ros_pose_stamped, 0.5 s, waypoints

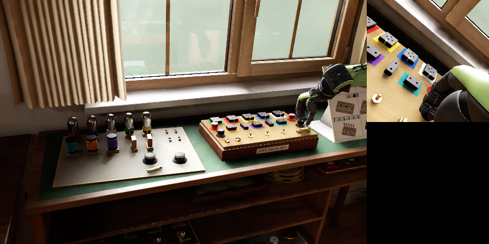R 322 -460 106, -9 -3 -100, -5 -100 3, 18, tips 15 30 124, 24 63 125, 7 63 125, -10 40 66. Base. Camera 1077 383 569, -29 -86 -43, -95 31 3
pose: {position: {x: 0.3220, y: -0.4603, z: 0.1064}, orientation: {x: 0.999, y: -0.026, z: -0.044, w: 0.016}}
gripper: {position: 0.0177}
thumb: {thumb_x: 0.0149, thumb_y: 0.0302, thumb_z: 0.1241}
index: {index_x: 0.0238, index_y: 0.0632, index_z: 0.1249}
middle: {middle_x: 0.0065, middle_y: 0.0626, middle_z: 0.1253}
ring: {ring_x: -0.0097, ring_y: 0.0399, ring_z: 0.0657}
base: {forward: 0.0000, left: 0.0000, turn_left: 0.000}

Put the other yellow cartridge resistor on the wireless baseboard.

pose: {position: {x: 0.3189, y: -0.4390, z: 0.2294}, orientation: {x: 0.992, y: 0.072, z: 0.034, w: 0.102}}
gripper: {position: 0.0232}
thumb: {thumb_x: 0.0149, thumb_y: 0.0272, thumb_z: 0.1241}
index: {index_x: 0.0237, index_y: 0.0662, index_z: 0.1249}
middle: {middle_x: 0.0065, middle_y: 0.0656, middle_z: 0.1252}
ring: {ring_x: -0.0097, ring_y: 0.0399, ring_z: 0.0658}
